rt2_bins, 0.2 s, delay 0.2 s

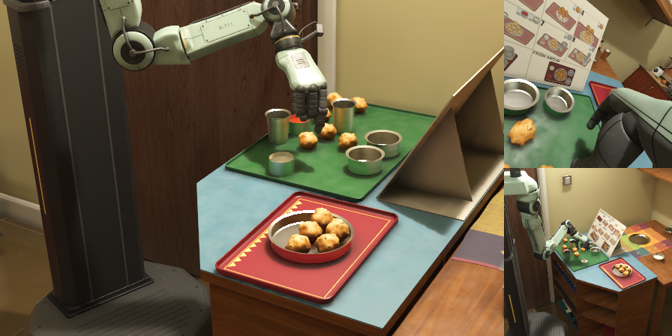R 450 315 104, 1 0 -100, 96 -27 1, 37, tips 20 18 149, 19 95 150, 8 53 89, -13 48 80. Camera 1797 -844 861, -72 53 -44, 60 80 -3

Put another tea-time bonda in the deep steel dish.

0 118 135 122 127 127 125 173 128 128 128 128 128 128 128 128 128 128 128 128
